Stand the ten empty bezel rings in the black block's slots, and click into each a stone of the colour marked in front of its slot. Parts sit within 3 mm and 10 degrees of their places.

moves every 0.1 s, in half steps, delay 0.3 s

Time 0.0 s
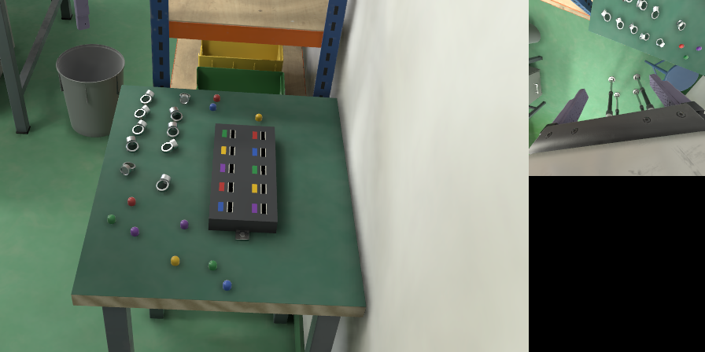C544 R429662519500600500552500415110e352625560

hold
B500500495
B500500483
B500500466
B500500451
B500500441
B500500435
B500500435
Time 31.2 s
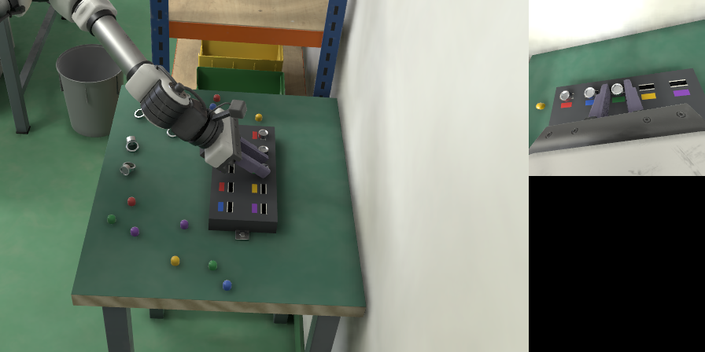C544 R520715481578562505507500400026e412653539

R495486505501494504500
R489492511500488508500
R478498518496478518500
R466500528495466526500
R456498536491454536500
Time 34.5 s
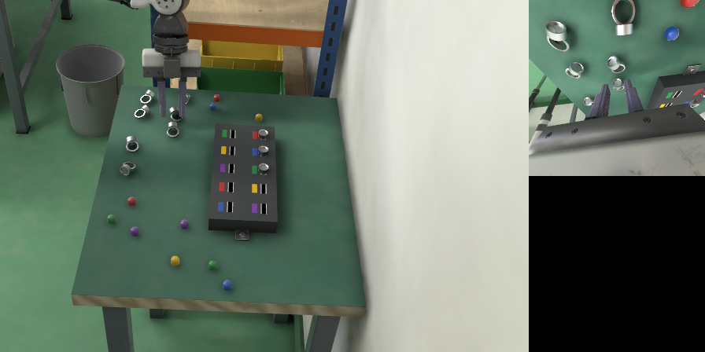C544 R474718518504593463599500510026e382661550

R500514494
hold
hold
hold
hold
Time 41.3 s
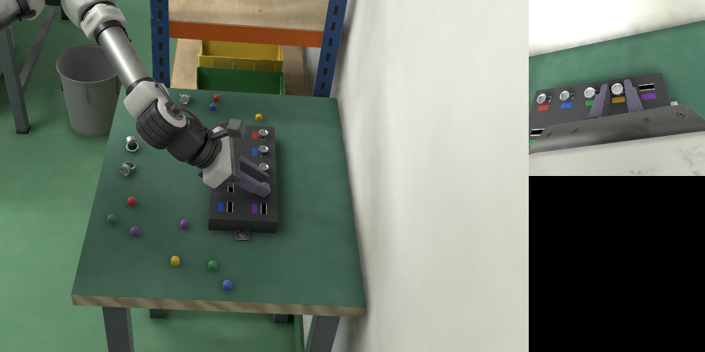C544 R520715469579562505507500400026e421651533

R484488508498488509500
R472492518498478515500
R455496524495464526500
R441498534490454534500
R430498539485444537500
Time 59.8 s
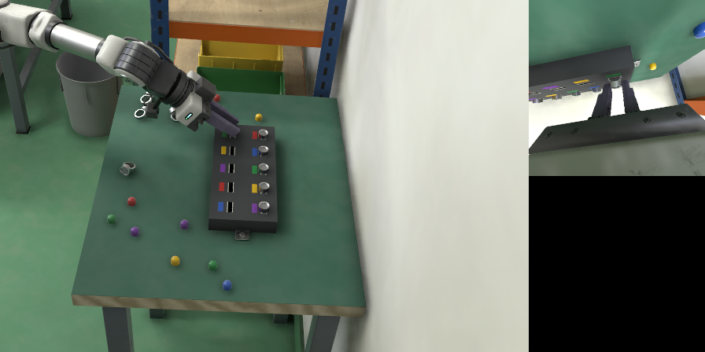C544 R506714506578562503495501600019e381686548

R500500500500500500507
hold
hold
hold
hold
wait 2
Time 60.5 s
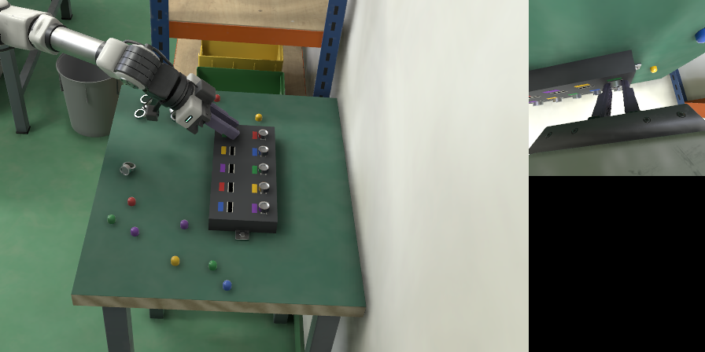C544 R506715506578562503495501600026e381687547

hold
R500498500
R500494500
R498488499501502502500
R495486497501504504500
R488488493501514510500
R478492487500526516500e492444510
R464496483502538524500e490424511
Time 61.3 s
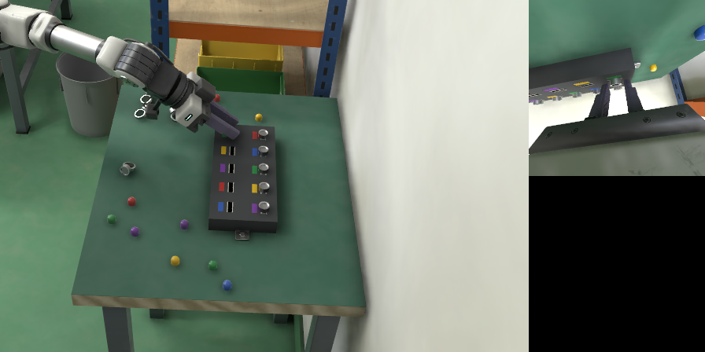C544 R506713506578563503496501600026e381684548

R452498475505550534500e498424507
R443500472510560539500
R439500466515568542500
R435502463519570542500
R434500462525570541500e553452488
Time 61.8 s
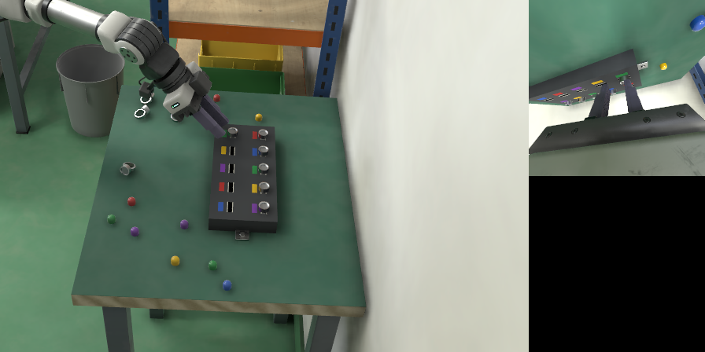C544 R498712502564576485523500597026e379670550

R435500463532570535500e554456486
R435500463537572532500
R435498465540572527500
R435500463543570522500
R435500465545568513500
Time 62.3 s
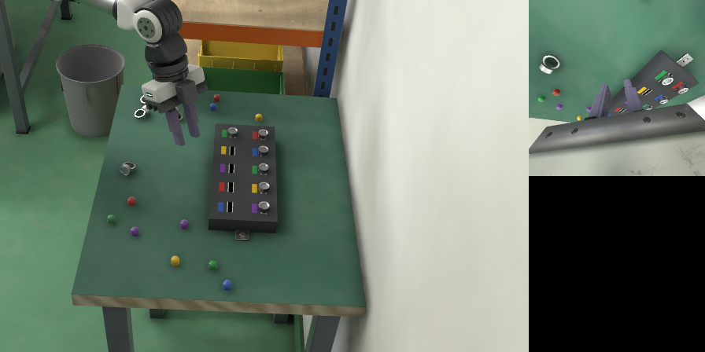C544 R479712492515597480580500560026e393653547

R436500467544568509500
R440500468542564503500
R449502470537556499500
R459506478528544497500
R471512485520532497500e520504491
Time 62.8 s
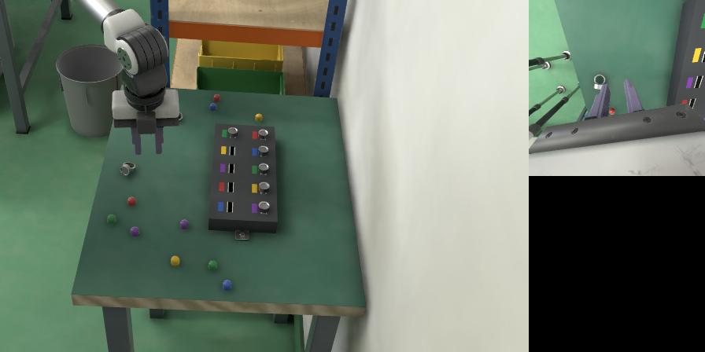C544 R463712484499599513600500505026e402641541

R483520490512518497500e519530501
R492524494506508498500e518536504
R498518499
R500510500
hold
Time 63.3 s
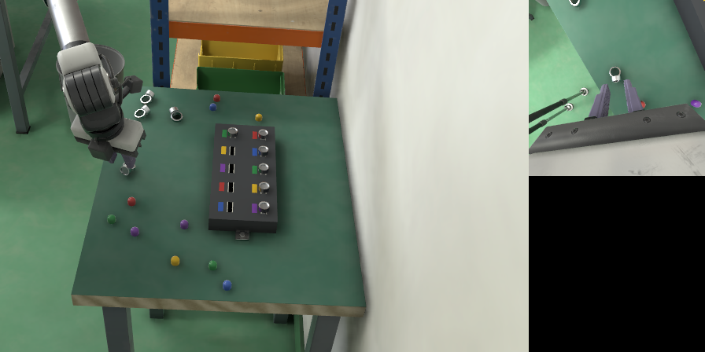C544 R454714479511593535595501468026e408637537

R500502500
hold
hold
hold
R501508502
R502516506
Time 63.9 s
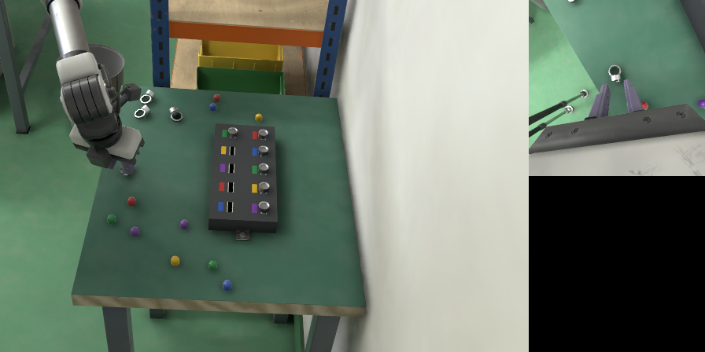C544 R453717479512593536595501468026e409640537

R502522508
R503524510
R502520508
R503514505
hold
hold
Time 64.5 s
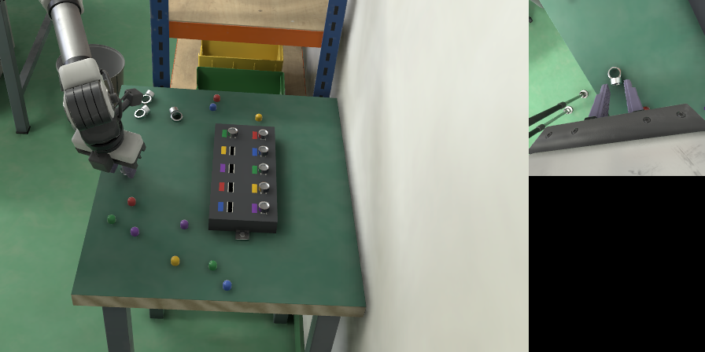C544 R454722481511593536595501468026e409643538

hold
R500500500500500500492
hold
hold
hold
R500500500500500500497
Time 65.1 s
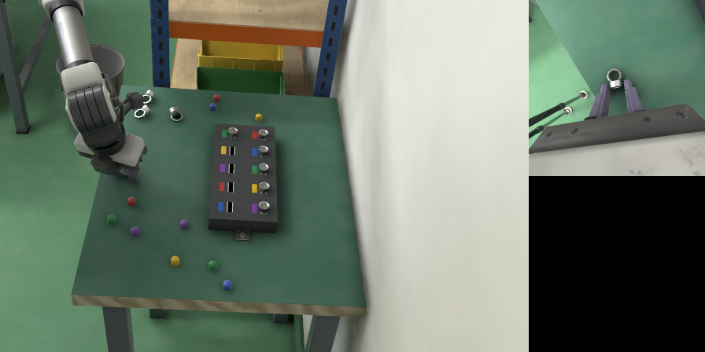C544 R454723481511593536595501468024e410643538

hold
R500500500500500500496
R500500500500500500509
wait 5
R500496500
R500490500
R500474500498498501500
R504460501496494501500
R515452502490486503500
R524454504485476504500
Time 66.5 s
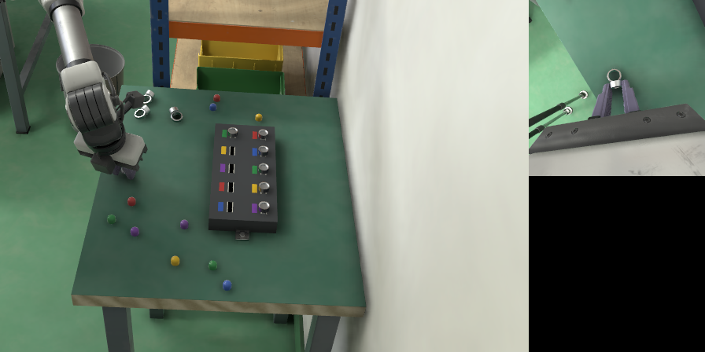C544 R454722481512593536595501468019e409643538

R539464506476462504500
R550476510468448502500
R561488513458438499500
R566494514455434493500
R568494515455432487500
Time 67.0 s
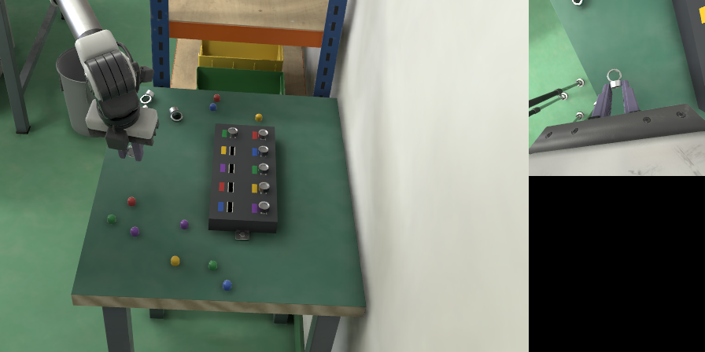C544 R459711482503597526599501485019e406641539

R569494517458432482500
R567494520461430477500e460556521
R565496520464430472500e454558520
R565496518469430467500
R563494519473430462500
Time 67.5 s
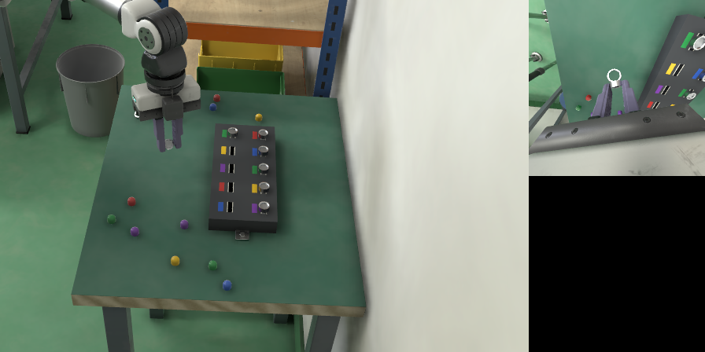C544 R479708486509598484586500551019e397656546

R561496519477432459500
R559496520482432457500
R552496515489436457500e486546502
R544496511494444460500e505558495
R535498507498456469500
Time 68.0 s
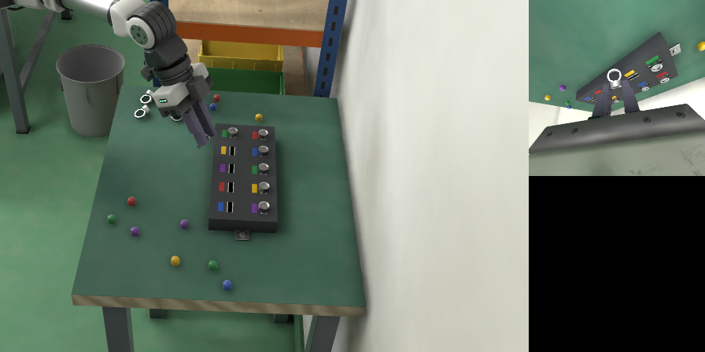C544 R496707491552582479537500593019e387667549

R526498504500468477500
R515502502500480485500
R506506500500490494500
R502508499
R500506500
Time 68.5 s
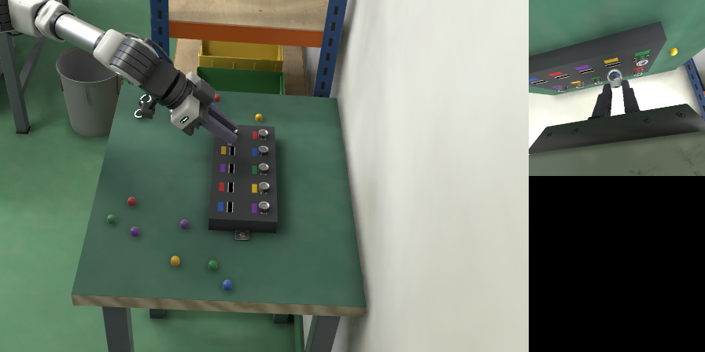C544 R506707494577563503496500600019e389680547

hold
hold
hold
hold
hold
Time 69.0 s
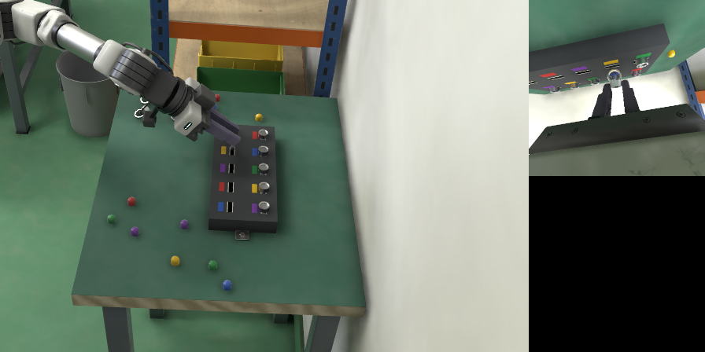C544 R506708494578562505493500600019e390681547

R500500500502500499500
R500504500502502499500
R499506498502502499500
R500508500
R499510498
R500512500
R500512500
R500512500
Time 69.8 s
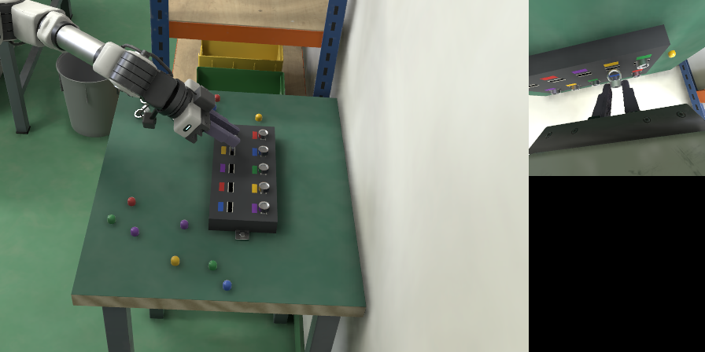C544 R506710494578562505494498600019e390682547

R500512500
R500512500
R500510500
R500510500
R500510500
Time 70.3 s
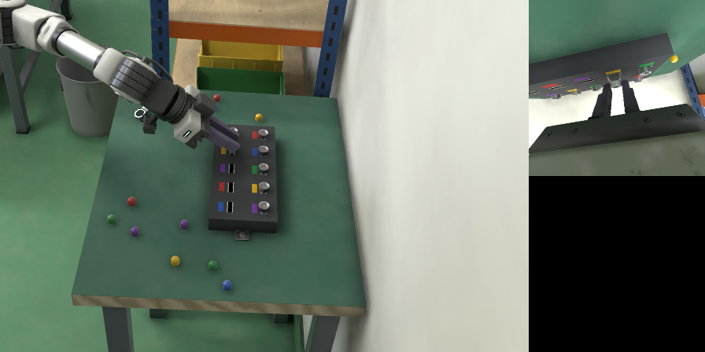C544 R506713494578562505494498600019e389684546

hold
hold
hold
R500500500500502500510
R500500500500502500507
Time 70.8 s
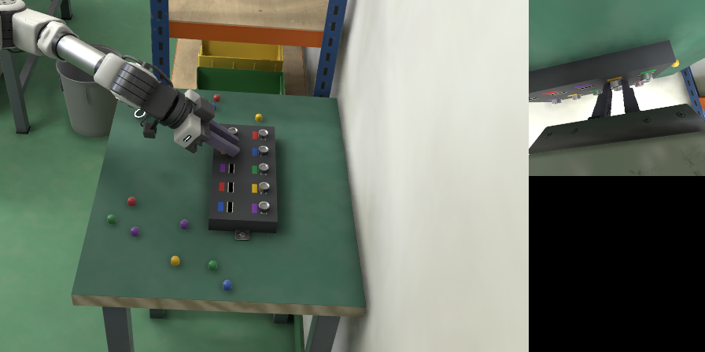C544 R506715494578562506494498600019e389686546

hold
hold
hold
hold
hold
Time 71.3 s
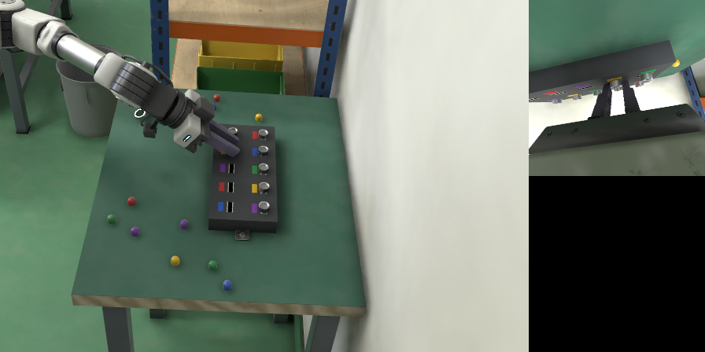C544 R506715494578562505495498600027e389685546

hold
R500498500500500500497
R498494501
R498488501
R494486502501504502500e497476505
R486488504501516504500
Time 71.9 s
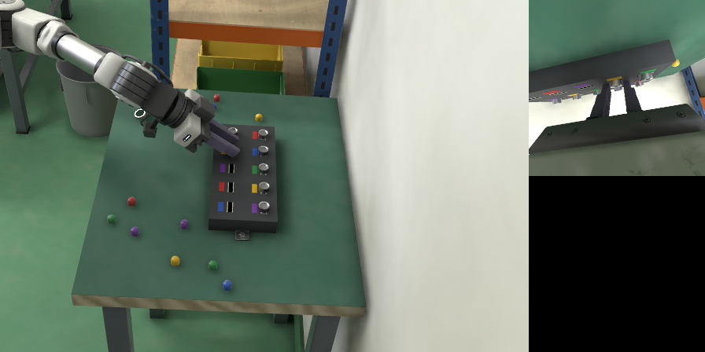C544 R506714494578562505495498600023e389685546

R477492506500528508500
R463496510501544512500
R452500513502556516500
R449500518505562517500e449426509
R450498522507562517500e464462505
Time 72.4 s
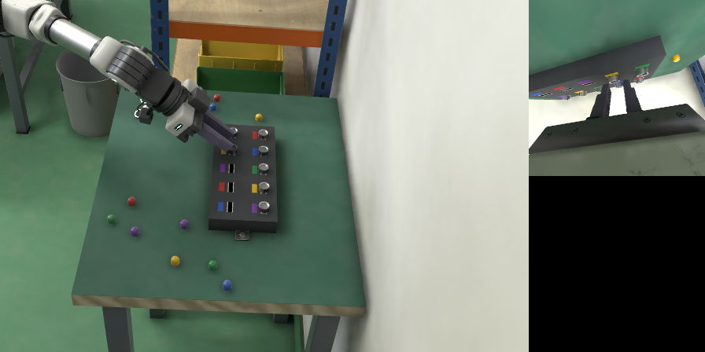C544 R501712495574566490515498599023e381675549

R448498524508566516500e480498501
R445500525510574516500e496518499
R445500527512578515500e516518500
R446502531516580514500
R447504535518580514500
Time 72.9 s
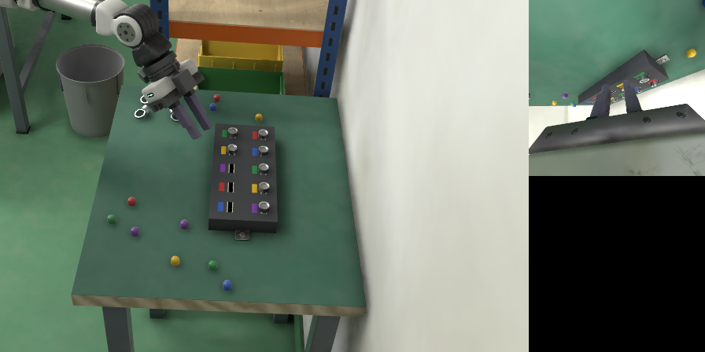C544 R487712501547578458568498573023e372667551

R450498538521578511500
R451500542522578507500
R455502547524578504500
R457502551523578502500
R462500551522578498500
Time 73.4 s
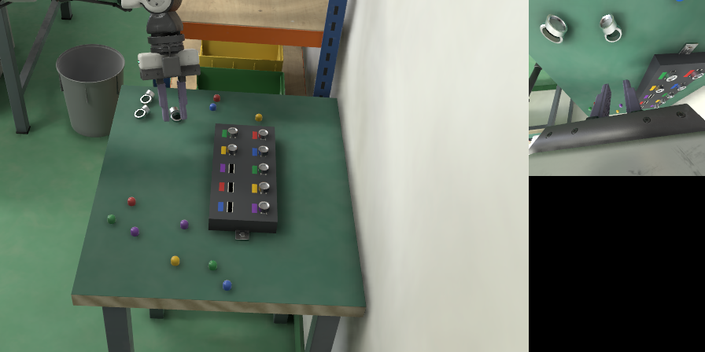C544 R475711509510587452599498516023e379667550

R466500552521572494500
R470502551519566493500
R476504543515554494500
R482508534511542495500
R489514521507526496500
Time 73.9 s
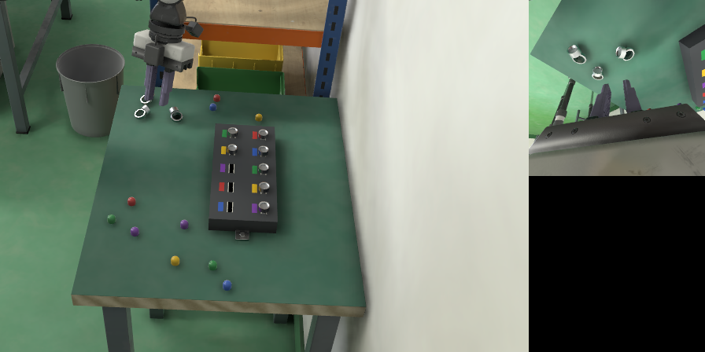C544 R464712524485596475583499445023e383661550

R494520510503514497500
R499520502
R501514502
hold
hold
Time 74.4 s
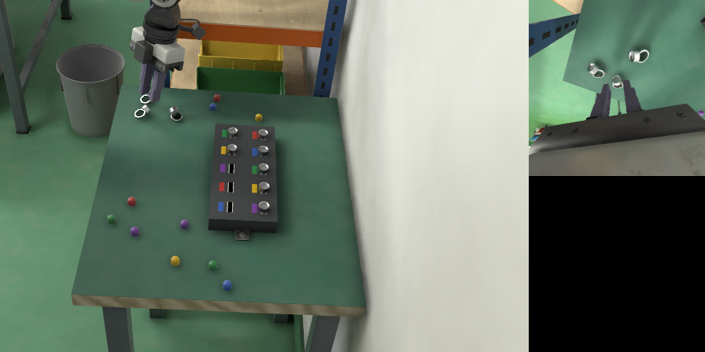C544 R461715529484597484569499427023e381662550

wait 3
R498508499
R497518497
R497524497
R497526495
R495522497
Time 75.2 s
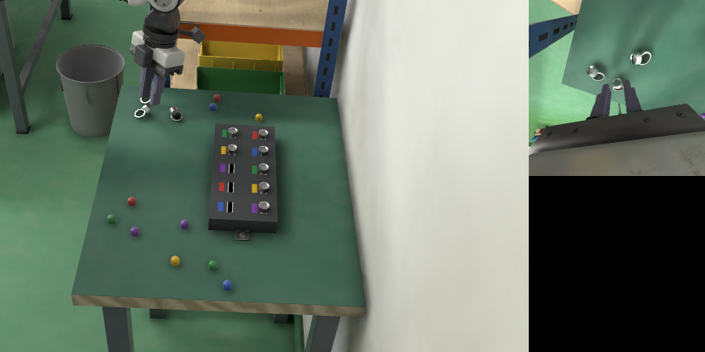C544 R461718529484597484569500427023e381663550

R498514499
hold
R499502498
hold
hold
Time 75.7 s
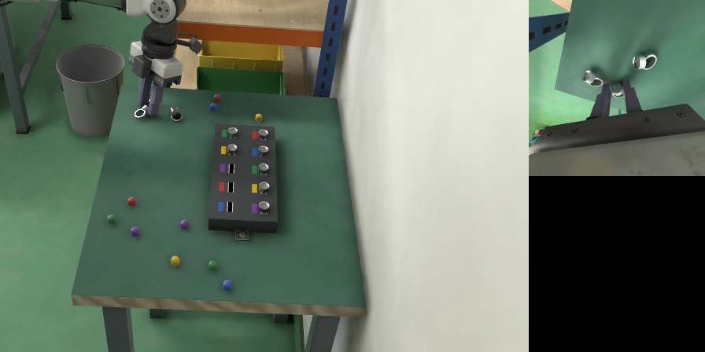C544 R460722528484597484569500427023e380665550

R501500502500500500495
hold
hold
hold
R500500500500500500497
hold
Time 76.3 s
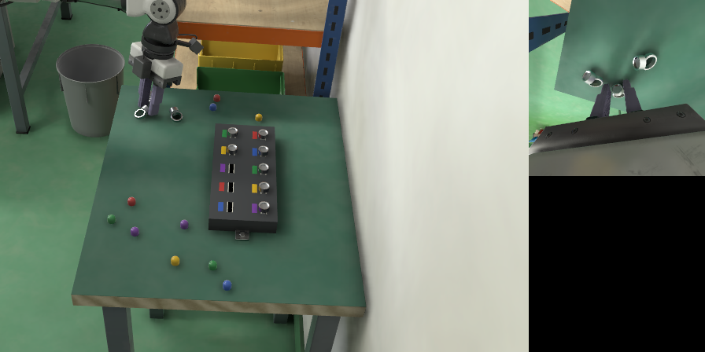C544 R460722529484597484569500427022e380665550

hold
R500496500500500500496
R500488500502500499509
R501474498502502499500
R505460495503504497500
R516452483508506492500
R530452471514510484500
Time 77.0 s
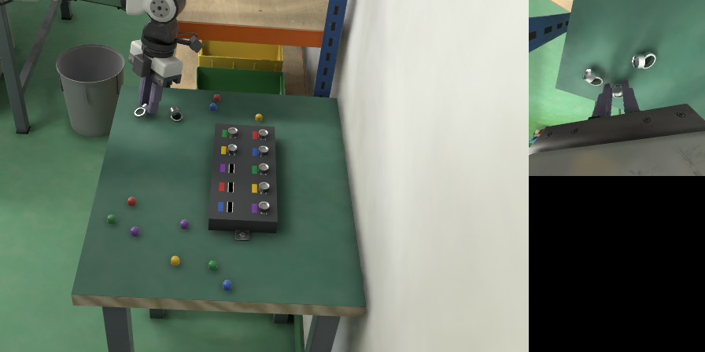C544 R460720528484598485568500427019e380664550

R546462457521518472500
R561476442528524464500
R571486432531528454500
R577490424532532448500
R578492419528534443500
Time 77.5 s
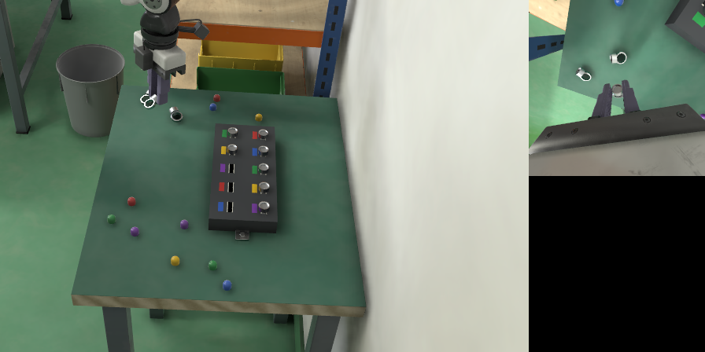C544 R468710521499600499560500420019e382658549

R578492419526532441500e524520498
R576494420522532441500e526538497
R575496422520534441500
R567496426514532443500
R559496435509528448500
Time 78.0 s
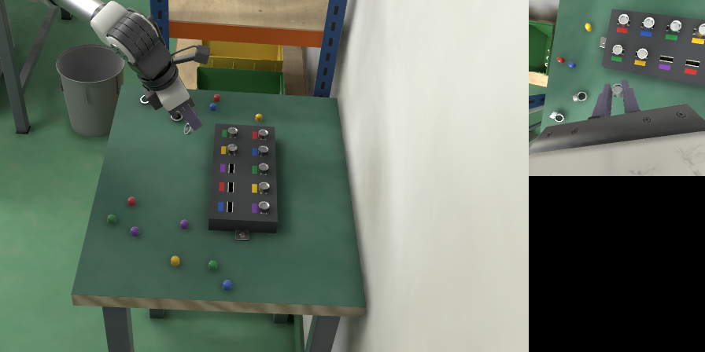C544 R488707500549586518535499406019e389657548

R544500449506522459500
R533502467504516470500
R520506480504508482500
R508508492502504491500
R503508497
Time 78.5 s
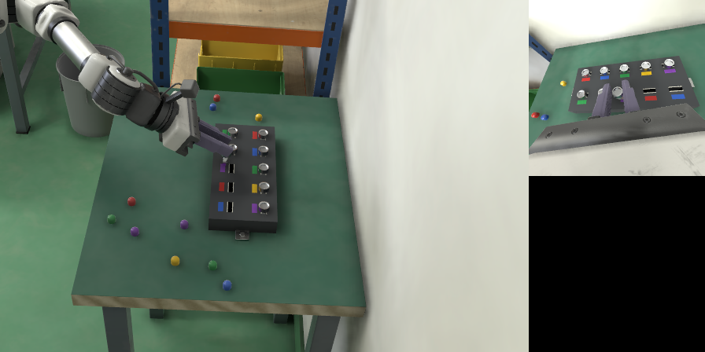C544 R503706483584554508510499400019e394671547

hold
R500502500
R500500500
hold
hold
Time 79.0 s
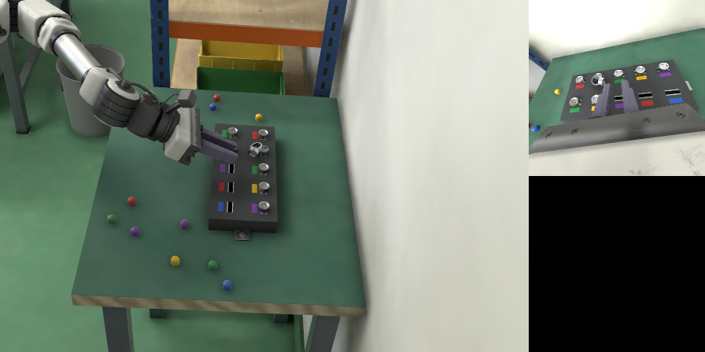C544 R505708481587548506507499400018e395676546

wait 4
R500498500500500500508
R500496500
R498494501500498500500
R497492505501494502500
R493494512498486509500
R487498520496476518500
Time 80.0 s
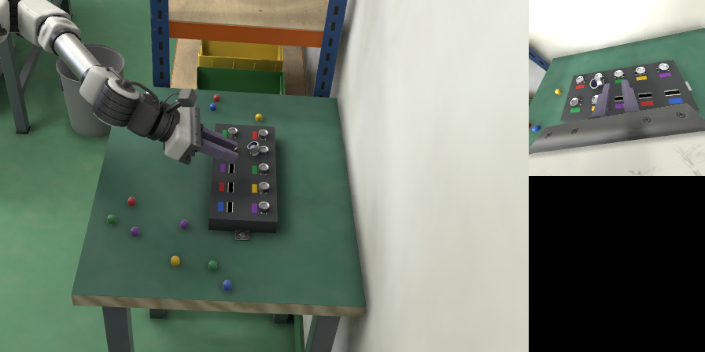C544 R505707481587548506507499400026e395675546

R478500533495462526500
R471498545490448532500
R465498555483438538500
R460500558477432539500
R458502561473430538500
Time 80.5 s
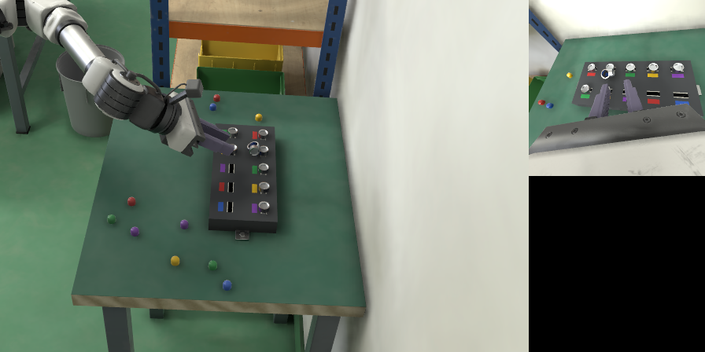C544 R501706488573564526535499406026e402669544

R458500561468430535500
R458500561463428531500
R458500561461428525500
R459500563458430519500
R459500563456430514500
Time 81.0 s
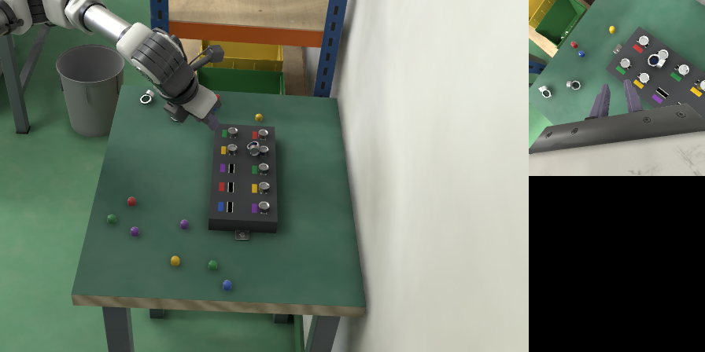C544 R491706503529588538580499440026e408667542

R458500561454430506500
R460500560455432502500
R463504557458436497500e405428531
R468508550463444493500
R469516541473454491500e420470517
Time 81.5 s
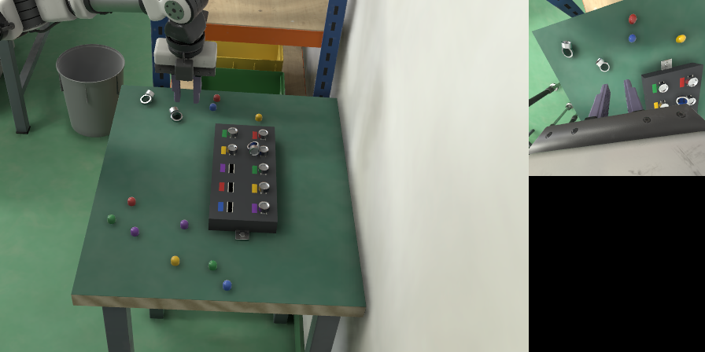C544 R479705521501600502600499509026e397677546

R482538525480468493500
R492540517490482494500
R496538507495492497500
R499528502
R500516500
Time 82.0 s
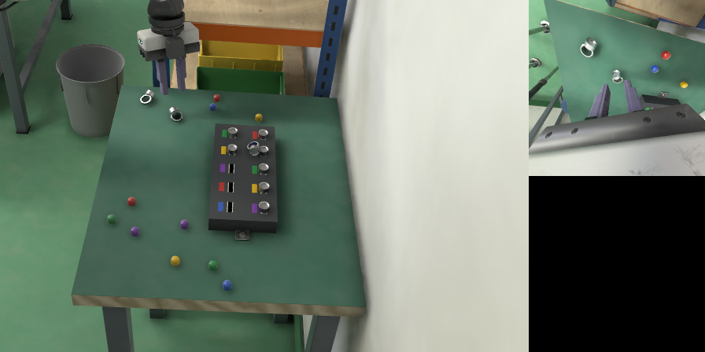C544 R473712530509598480590500544026e379670550

R500506500
hold
hold
hold
R500500500
hold
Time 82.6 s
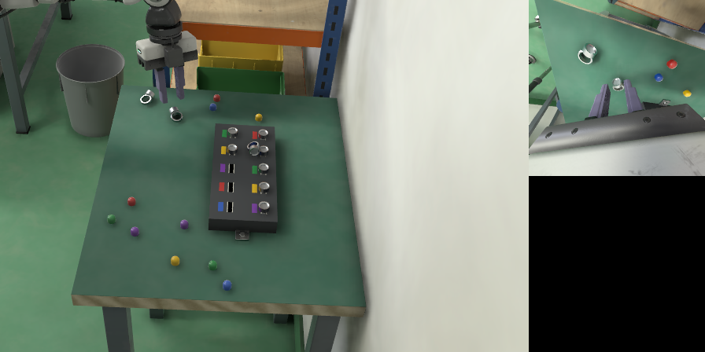C544 R473716530510597480589500545026e378672550

hold
R499508498
R501516496
R503524495
R502526493
R500522494
R501514498
R502506499
R500502500
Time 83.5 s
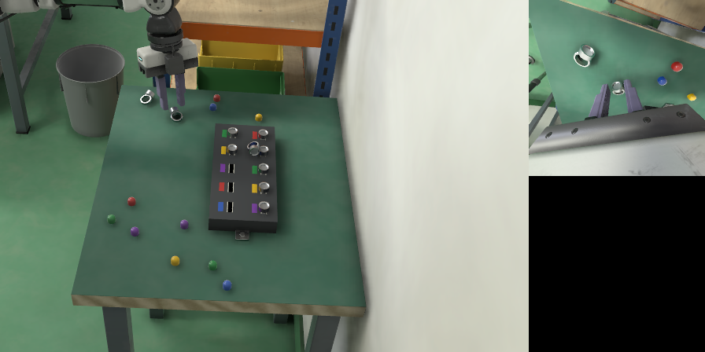C544 R473721529510597480589500545026e378675550

hold
hold
R500500500500500500492
hold
hold
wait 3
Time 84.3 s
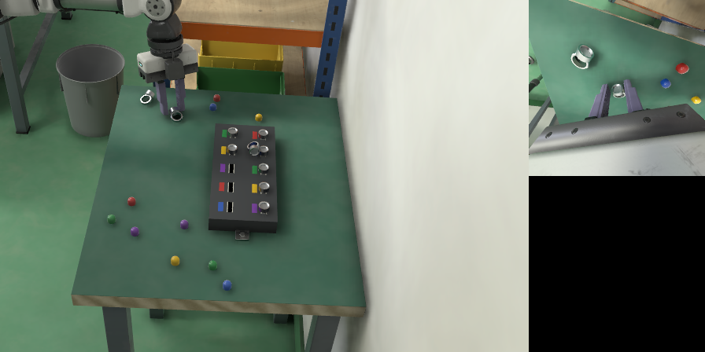C544 R473722529510597480589500545026e378675550

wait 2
R500496500
R500490500
R502474499502500499500
R505460497504504501500
R510452489507514504500
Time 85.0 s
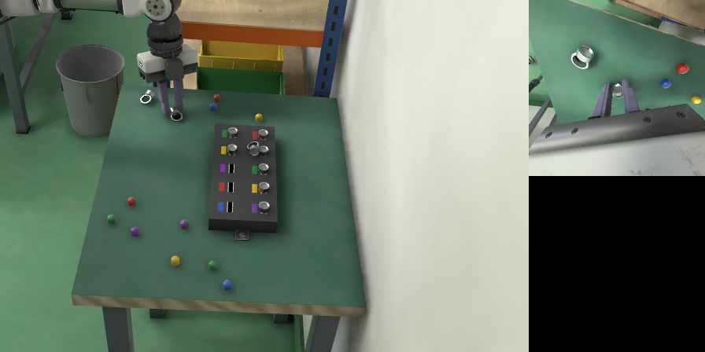C544 R473722529510597480589500545019e378675550

R516454481514526507500
R525464471525540508500
R533476460534552510500
R539488452539562506500
R544492447544566503500
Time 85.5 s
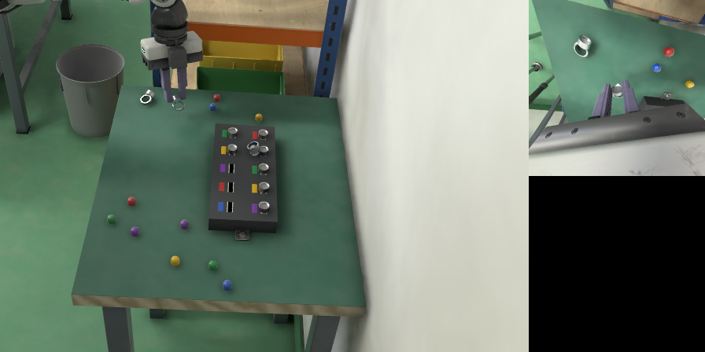C544 R476711526505599487594500533019e387665549

R545494445547568496500
R544494441545570490500
R542494441543570484500
R542494439542570479500e523478486
R539496438538570473500e511488493
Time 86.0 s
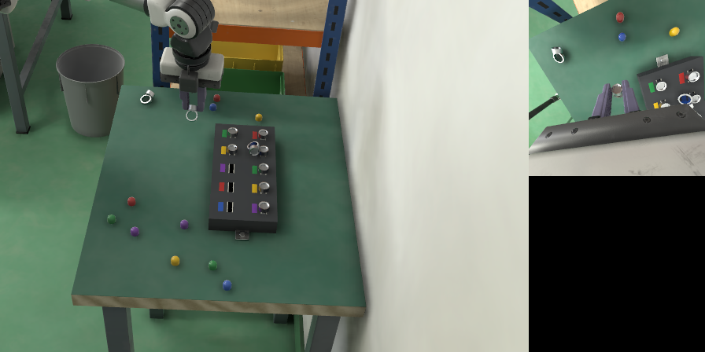C544 R487709512507597524597500474019e405652542

R539496438534570470500
R538496438528570466500
R534496441525568462500
R531496446518564460500
R527498452511558464500e459538523
